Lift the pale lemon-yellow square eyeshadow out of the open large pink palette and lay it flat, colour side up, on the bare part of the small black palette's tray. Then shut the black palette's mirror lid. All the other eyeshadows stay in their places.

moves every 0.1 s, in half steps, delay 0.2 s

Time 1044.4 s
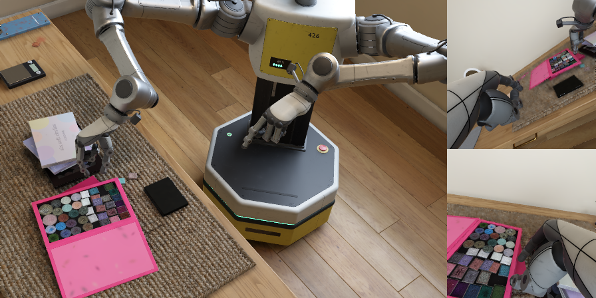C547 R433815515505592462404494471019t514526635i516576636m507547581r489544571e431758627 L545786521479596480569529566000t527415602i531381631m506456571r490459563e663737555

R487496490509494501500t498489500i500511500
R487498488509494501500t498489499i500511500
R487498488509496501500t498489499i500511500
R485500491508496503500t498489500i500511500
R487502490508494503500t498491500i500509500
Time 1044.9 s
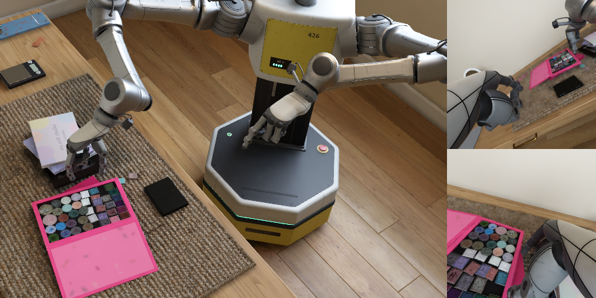C547 R429815512507595471406496466045t512509634i516594636m507547580r489544571e432757623 L545786521479596480569529566000t527415602i531381631m506456571r490459563e663737555

R487504490509494501500
R485504491509496501500
R487504490507496501500
R489504489507496501500
R488506492507496501500
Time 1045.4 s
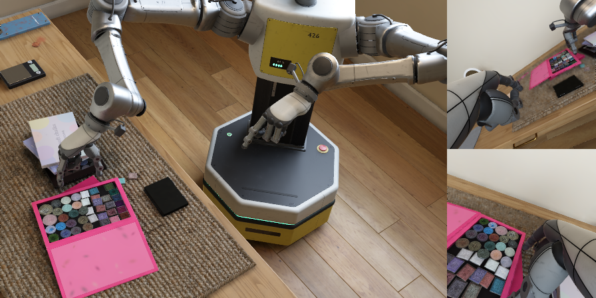C547 R425817509507598479408498461059t510500634i516603636m507547580r489544571e433758619 L545786521479596480569529566000t527415602i531381631m506456571r490459563e663737555

R488506492508494503500
R491506493507496501500
R493502494505498502500
R494500496503498501500
R497500497503498501500
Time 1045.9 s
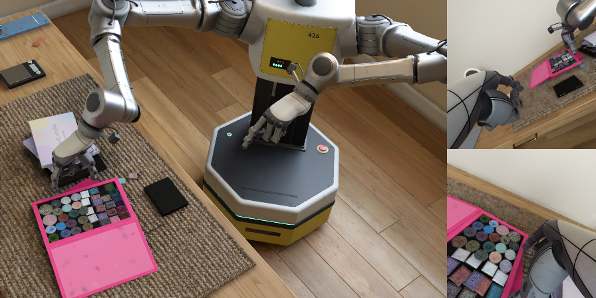C547 R422819507506599486410500457059t510500634i516603636m507547580r489544571e435759615 L545786521479596480569529566000t527415602i531381631m506456571r490459563e663737555

hold
hold
hold
R504500498498506501500
R506504498499512503500
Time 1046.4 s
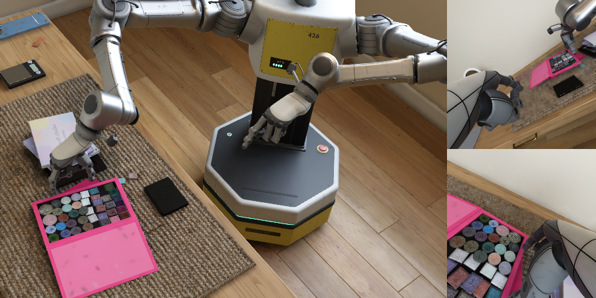C547 R421820506506599487410500456059t510500634i516603636m507547580r489544571e435759614 L545786521479596480569529566000t527415602i531381631m506456571r490459563e663737555

R506508498
R504506500
R503504501
R503502501
hold
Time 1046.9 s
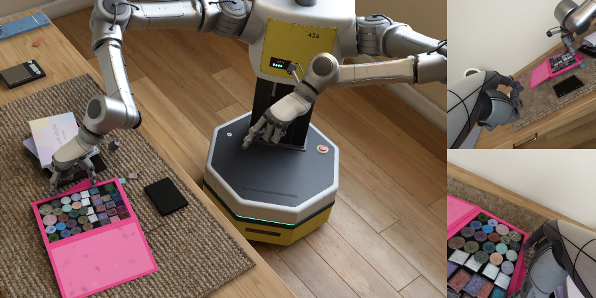C547 R422822505504599487408499461059t510500634i516603636m507547580r489544571e436760612 L545786521479596480569529566000t527415602i531381631m506456571r490459563e663737555

R503498501
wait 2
R501498502
R501502502
R503502501
R503500501
R503500501
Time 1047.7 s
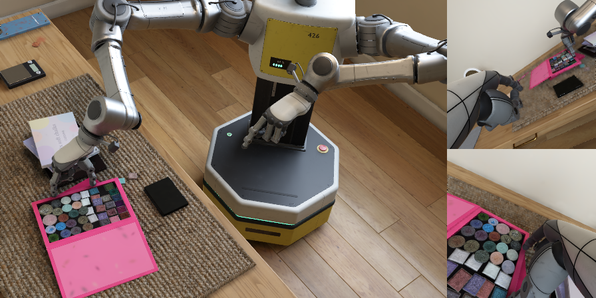C547 R421823505504599487408499461059t510500634i516603636m507547580r489544571e436761612 L545786521479596480569529566000t527415602i531381631m506456571r490459563e663737555

R503502501t500499500
R503504501
hold
hold
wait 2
Rt500499499
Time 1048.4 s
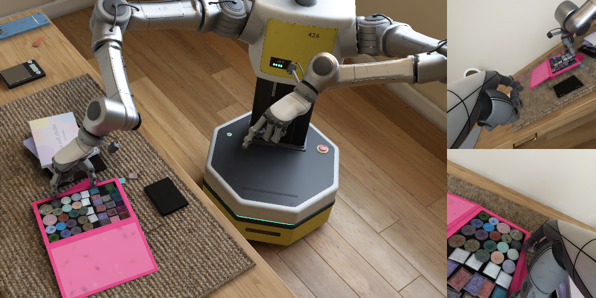C547 R422823505505599487408500461059t510500634i516603636m507547580r489544571e436761612 L545786521479596480569529566000t527415602i531381631m506456571r490459563e663737555

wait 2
Rt500499500
R501504502
R503506501503502501500
R503506501505502502500
R502506499505500502500
R502506499507500501500
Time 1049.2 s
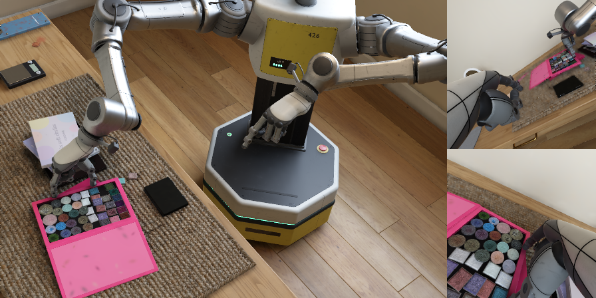C547 R422823505505599489408500462060t510499633i516603636m507547580r489544571e436761610 L545786521479596480569529566000t527415602i531381631m506456571r490459563e663737555

R502508499507500501500i501499500
R500508500507500501500
R500508500506500500500t500501501
R501508502506500498500
R501506502
